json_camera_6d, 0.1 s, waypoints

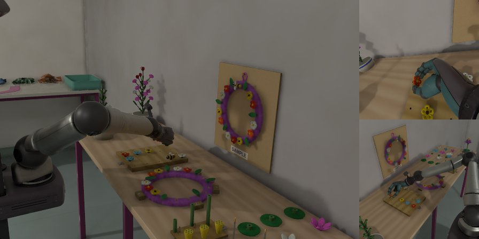R -91 84 1524, -36 38 85, 91 -7 41, 26, tips 15 26 124, 24 67 125, 6 67 125, -10 42 59, -22 41 53. Base. Camera 557, 3 -96 -26
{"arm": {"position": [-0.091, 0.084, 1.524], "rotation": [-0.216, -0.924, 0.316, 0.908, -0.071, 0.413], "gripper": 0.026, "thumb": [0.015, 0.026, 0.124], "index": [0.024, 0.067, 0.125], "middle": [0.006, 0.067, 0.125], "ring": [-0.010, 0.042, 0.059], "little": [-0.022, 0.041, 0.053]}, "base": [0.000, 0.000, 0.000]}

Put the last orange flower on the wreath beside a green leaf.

{"arm": {"position": [-0.051, 0.083, 1.451], "rotation": [-0.038, -0.855, 0.517, 0.969, 0.096, 0.230], "gripper": 0.011, "thumb": [0.015, 0.031, 0.123], "index": [0.023, 0.065, 0.125], "middle": [0.007, 0.064, 0.125], "ring": [-0.010, 0.042, 0.060], "little": [-0.021, 0.041, 0.053]}, "base": [-0.001, 0.000, 0.000]}
